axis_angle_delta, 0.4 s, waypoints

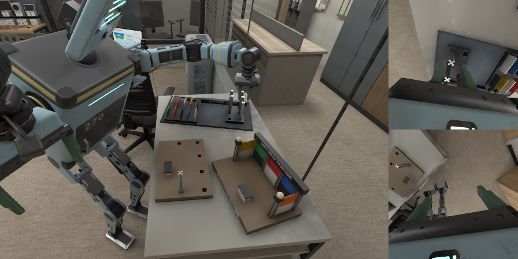R 378 -353 394, 0 1 -100, 0 -100 -1, 110. L 571 482 172, 0 -1 -100, -96 -28 0, 35. Base. Camera 710 -450 699, -32 71 -63, 91 41 1

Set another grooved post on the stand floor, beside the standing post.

right position: 0.0 0.0 0.0
left position: 0.1 0.7 -0.7; rotation: 0.87 -0.49 0.02 0.3
base: 0.0 0.0 0.0
